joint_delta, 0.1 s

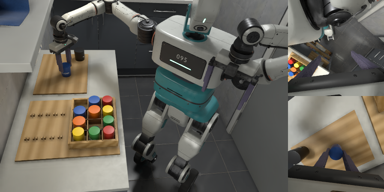R joints 82 108 -89 99 -89 83 -107, 263 -612 63, 0 0 -100, 99 12 0, 52. L joints 5 133 45 129 -27 91 -123, 217 214 333, 0 0 -100, 0 100 0, 128. Torso joints 321. Base. Camera 933 326 911, -62 -38 -68, -59 80 9

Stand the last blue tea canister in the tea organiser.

R502506520508503522503489 L501499500501500500500500
